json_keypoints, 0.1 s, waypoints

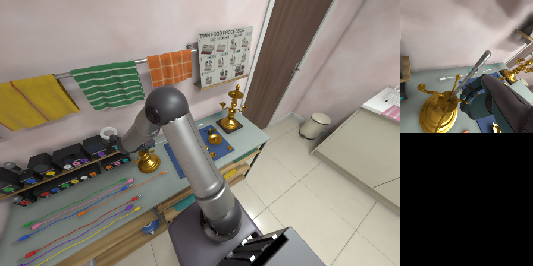R 573 146 1008, 13 11 -99, 67 -74 1, 4, tips 15 36 124, 24 54 126, 6 54 125, -10 43 56, -22 42 51. Base. Camera 11 114 1654, 58 -35 -74, -52 -86 0
{"arm": {"points": [558.0, 133.3, 1126.0, 565.5, 154.8, 1007.6, 581.4, 137.1, 1007.8], "thumb": [15.0, 35.6, 124.2], "index": [24.1, 54.3, 125.8], "middle": [5.8, 54.4, 125.4], "ring": [-9.9, 43.1, 55.8], "little": [-22.0, 42.4, 50.9]}, "base": [0.0, 0.0, 0.000]}

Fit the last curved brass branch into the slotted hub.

{"arm": {"points": [558.7, 134.0, 1125.3, 567.1, 152.4, 1006.6, 581.0, 137.9, 1007.0], "thumb": [15.8, 44.5, 120.8], "index": [22.9, 50.2, 124.6], "middle": [5.6, 49.4, 123.4], "ring": [-10.1, 43.1, 55.7], "little": [-21.5, 41.9, 51.1]}, "base": [0.1, -0.2, 0.000]}
